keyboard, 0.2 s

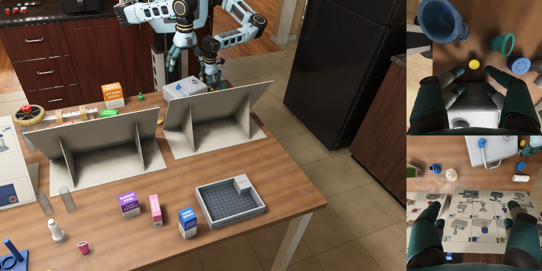R -52 569 1063, 0 100 0, 92 0 40, 112, tips 19 -66 131, 19 66 131, -19 66 131, -19 -66 131. L 54 822 1312, 0 100 1, 57 1 -82, 34, tips 19 25 131, 19 -24 130, -19 -24 130, -19 25 130. Base. Camera 1731, 2 66 75, 100 -3 0

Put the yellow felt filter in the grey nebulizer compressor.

L> f13 z2
